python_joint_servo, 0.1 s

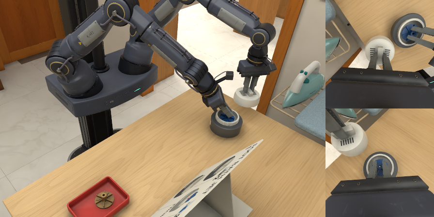R joints -43 61 -22 76 39 21 130, 601 164 923, 43 48 -77, 74 -67 0, 15. L joints -14 47 -34 62 4 73 138, 596 285 971, 0 0 -100, -51 -86 0, 15. Torso joints 499. Base. Camera 1019 -581 1591, -56 54 -63, 68 74 3
right.servo_j([-0.751, 1.070, -0.384, 1.322, 0.679, 0.358, 2.276])
right.gripper.move(0.015)
left.servo_j([-0.242, 0.819, -0.591, 1.080, 0.076, 1.267, 2.413])
left.gripper.move(0.015)
torso.move(0.499)
base.move(0.000, 0.000, 0.000)

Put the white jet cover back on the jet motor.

right.gripper.move(0.044)
left.gripper.move(0.000)
